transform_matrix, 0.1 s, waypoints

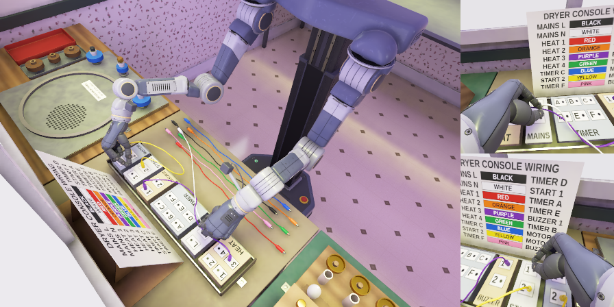R 672 -189 110, -3 55 -84, 99 -10 -10, 0, tips 13 41 124, 18 51 125, 6 44 68, -10 41 61, -22 40 55. L 629 141 107, 12 -51 -85, -97 -25 1, 0, tips 14 -39 125, 16 -54 126, 7 -44 67, -10 -42 60, -22 -40 54. Base. Camera 883 437 920, -47 -41 -78, -71 70 7
right matrix: 0.140 0.990 -0.031 0.672 0.830 -0.100 0.549 -0.189 0.540 -0.102 -0.835 0.110; gripper: 0.000; thumb: 0.013 0.041 0.124; index: 0.018 0.051 0.125; middle: 0.006 0.044 0.068; ring: -0.010 0.041 0.061; little: -0.022 0.040 0.055
left matrix: 0.218 -0.968 0.122 0.629 -0.822 -0.250 -0.512 0.141 0.526 0.011 -0.850 0.107; gripper: 0.000; thumb: 0.014 -0.039 0.125; index: 0.016 -0.054 0.126; middle: 0.007 -0.044 0.067; ring: -0.010 -0.042 0.060; little: -0.022 -0.040 0.054
base: 0.000 0.000 0.000

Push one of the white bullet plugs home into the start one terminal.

right matrix: 0.139 0.990 -0.028 0.672 0.831 -0.102 0.547 -0.189 0.539 -0.099 -0.837 0.101; thumb: 0.015 0.046 0.123; index: 0.018 0.048 0.124; ring: -0.010 0.041 0.062; little: -0.021 0.040 0.056
left matrix: 0.218 -0.968 0.122 0.628 -0.822 -0.250 -0.511 0.141 0.525 0.011 -0.851 0.102; gripper: 0.001; thumb: 0.015 -0.046 0.123; index: 0.018 -0.044 0.124; little: -0.021 -0.040 0.054
base: 0.000 0.000 0.001
